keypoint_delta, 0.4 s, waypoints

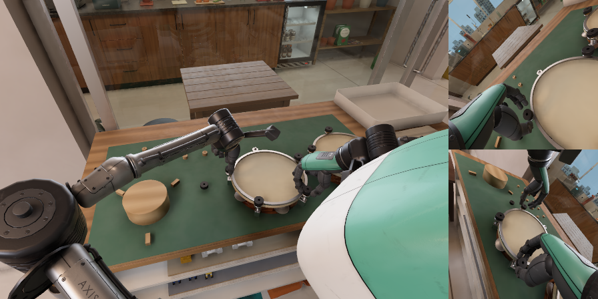R 216 487 417, 1 100 0, -76 1 65, 16, tips 15 32 124, 24 62 125, 6 64 125, -10 40 59, -21 39 53. L 12 471 501, -1 100 -1, 2 -1 -100, 32, tips 15 -23 124, 24 -70 126, 7 -70 125, -10 -40 66, -21 -39 59. Base. Camera 569, -1 64 77, 100 1 0

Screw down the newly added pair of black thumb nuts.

R500501502474500501527500497t503521493i498490497m499487495r500501499l500501498 L503500500522501503476499502t500500500i500500500m500501500r500500500l500500500 B500500500
